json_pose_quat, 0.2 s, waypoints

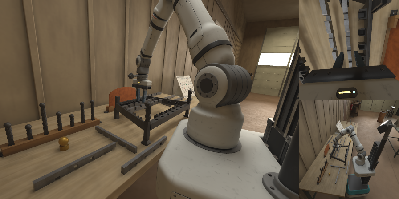R 447 -308 105, 0 1 -100, 97 -25 0, 34. Base. Camera 98 434 329, 35 -90 -26, -92 -38 7
{"arm": {"position": [0.447, -0.308, 0.105], "rotation": [0.006, -0.791, -0.612, -0.004], "gripper": 0.034}, "base": [0.000, 0.000, 0.000]}

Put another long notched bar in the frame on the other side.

{"arm": {"position": [0.428, -0.329, 0.129]}}
